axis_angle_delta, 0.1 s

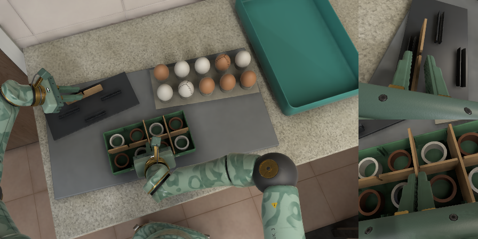R 400 137 74, 60 35 -72, 50 -87 0, 2. L 522 425 61, 47 -59 -66, -78 -63 0, 20. Base. Camera 179 -11 1044, 32 8 -94, 23 -97 0

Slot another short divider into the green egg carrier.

right position: 0.1 0.1 -0.6; rotation: -0.58 0.81 -0.09 1.6; gripper: 0.0
left position: 0.0 0.0 -0.1
base: 0.0 0.0 0.0
